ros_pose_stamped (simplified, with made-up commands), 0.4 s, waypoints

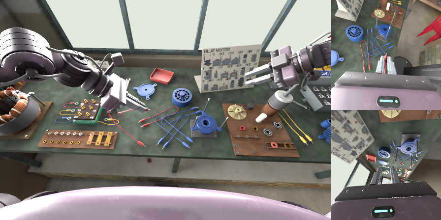R 510 -284 255, 28 61 -74, -96 10 -28, 24. L 391 92 227, 4 -67 -74, -96 -23 16, 8. Base. Head 2 55. Camera 127 2 590, 58 2 -82, 4 -100 0
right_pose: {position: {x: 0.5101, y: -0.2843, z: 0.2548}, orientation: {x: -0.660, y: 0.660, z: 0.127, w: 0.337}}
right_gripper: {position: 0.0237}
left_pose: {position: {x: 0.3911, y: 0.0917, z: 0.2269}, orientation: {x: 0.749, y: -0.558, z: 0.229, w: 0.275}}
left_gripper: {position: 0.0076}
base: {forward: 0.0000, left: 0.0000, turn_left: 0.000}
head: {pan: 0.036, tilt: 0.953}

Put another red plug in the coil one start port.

right_pose: {position: {x: 0.5098, y: -0.2842, z: 0.2551}, orientation: {x: -0.659, y: 0.660, z: 0.127, w: 0.337}}
left_pose: {position: {x: 0.3906, y: 0.0841, z: 0.3298}, orientation: {x: 0.846, y: -0.370, z: 0.291, w: 0.249}}
left_gripper: {position: 0.0000}
base: {forward: 0.0000, left: 0.0001, turn_left: 0.000}
head: {pan: 0.037, tilt: 0.953}
